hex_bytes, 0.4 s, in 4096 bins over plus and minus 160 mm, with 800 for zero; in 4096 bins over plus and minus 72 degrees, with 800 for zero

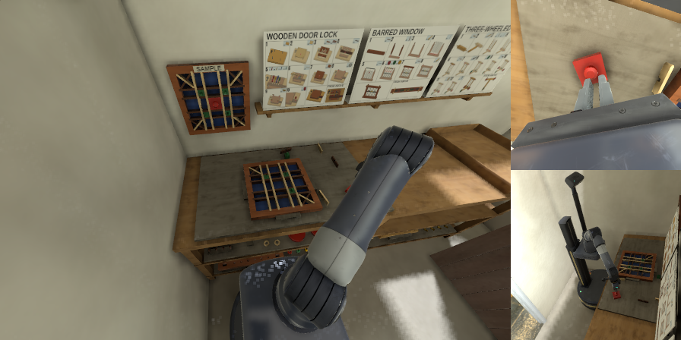R 506 668 510, 0 100 0, -78 0 -63, 13. Base. Head -8 48. Camera 769, 0 74 67, 100 0 0

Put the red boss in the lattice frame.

82F79B7F7802807813E22800800800800800
